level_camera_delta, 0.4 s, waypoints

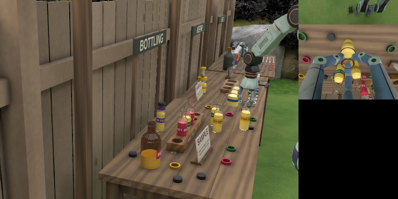R 558 571 1833, 0 100 0, -76 0 -65, 24, tips 0 -21 146, 17 10 146, -17 10 145. Base. Camera 743, 1 30 96, 100 -4 0

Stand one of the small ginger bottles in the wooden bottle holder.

R500482500500500500485t500520489i476484484m523486485 B500500500
